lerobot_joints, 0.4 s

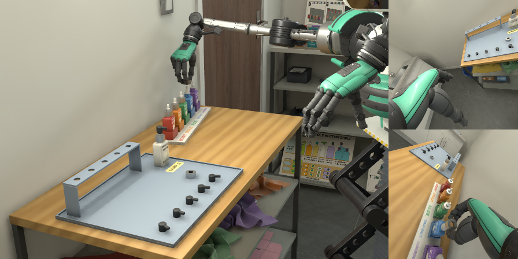R joints 89 65 -66 42 111 -86 -73, 539 -550 152, 0 0 -100, 66 75 0, 22, tips 13 26 124, 24 62 126, 6 64 125, -10 43 56, -22 42 51. L joints 1 69 47 133 80 -101 28, 370 363 274, 0 0 -100, -100 0 0, 96, tips 15 12 123, 21 -106 124, 4 -106 125, -13 -107 122, -28 -104 102. Torso joints 230. Base. Camera 797 1288 636, -14 -93 -34, -99 16 -3
{"right_j1.pos": 88.7, "right_j2.pos": 65.0, "right_j3.pos": -66.3, "right_j4.pos": 41.7, "right_j5.pos": 111.3, "right_j6.pos": -86.2, "right_j7.pos": -72.6, "right_grip.pos": 23, "right_thumb_x.pos": 13.4, "right_thumb_y.pos": 25.8, "right_thumb_z.pos": 124.2, "right_index_x.pos": 23.6, "right_index_y.pos": 61.7, "right_index_z.pos": 125.9, "right_middle_x.pos": 5.8, "right_middle_y.pos": 63.9, "right_middle_z.pos": 125.2, "right_ring_x.pos": -10.1, "right_ring_y.pos": 43.4, "right_ring_z.pos": 55.7, "right_little_x.pos": -22.0, "right_little_y.pos": 41.7, "right_little_z.pos": 50.6, "left_j1.pos": 1.4, "left_j2.pos": 69.5, "left_j3.pos": 47.0, "left_j4.pos": 133.2, "left_j5.pos": 80.2, "left_j6.pos": -101.0, "left_j7.pos": 27.5, "left_grip.pos": 100, "left_thumb_x.pos": 15.0, "left_thumb_y.pos": 12.0, "left_thumb_z.pos": 123.1, "left_index_x.pos": 21.1, "left_index_y.pos": -105.7, "left_index_z.pos": 124.2, "left_middle_x.pos": 4.0, "left_middle_y.pos": -106.2, "left_middle_z.pos": 125.3, "left_ring_x.pos": -12.6, "left_ring_y.pos": -106.9, "left_ring_z.pos": 121.5, "left_little_x.pos": -28.1, "left_little_y.pos": -104.4, "left_little_z.pos": 102.2, "t1.pos": 230.1, "forward.pos": 0.0, "left.pos": 0.0, "turn_left.pos": 0.0}

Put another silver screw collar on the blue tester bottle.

{"right_j1.pos": 87.3, "right_j2.pos": 65.2, "right_j3.pos": -66.1, "right_j4.pos": 42.3, "right_j5.pos": 111.5, "right_j6.pos": -85.0, "right_j7.pos": -72.8, "right_grip.pos": 8, "right_thumb_x.pos": 15.3, "right_thumb_y.pos": 38.8, "right_thumb_z.pos": 121.2, "right_index_x.pos": 22.2, "right_index_y.pos": 54.5, "right_index_z.pos": 123.5, "right_middle_x.pos": 5.5, "right_middle_y.pos": 57.3, "right_middle_z.pos": 122.4, "right_ring_x.pos": -10.4, "right_ring_y.pos": 42.8, "right_ring_z.pos": 55.9, "right_little_x.pos": -21.5, "right_little_y.pos": 41.3, "right_little_z.pos": 50.9, "left_j1.pos": 1.4, "left_j2.pos": 69.5, "left_j3.pos": 47.0, "left_j4.pos": 133.2, "left_j5.pos": 80.2, "left_j6.pos": -101.0, "left_j7.pos": 27.5, "left_grip.pos": 100, "left_thumb_x.pos": 15.0, "left_thumb_y.pos": 12.0, "left_thumb_z.pos": 123.1, "left_index_x.pos": 21.1, "left_index_y.pos": -105.7, "left_index_z.pos": 124.2, "left_middle_x.pos": 3.9, "left_middle_y.pos": -106.2, "left_middle_z.pos": 125.3, "left_ring_x.pos": -12.6, "left_ring_y.pos": -106.9, "left_ring_z.pos": 121.5, "left_little_x.pos": -28.2, "left_little_y.pos": -104.4, "left_little_z.pos": 102.2, "t1.pos": 230.1, "forward.pos": -0.1, "left.pos": -0.1, "turn_left.pos": 0.0}
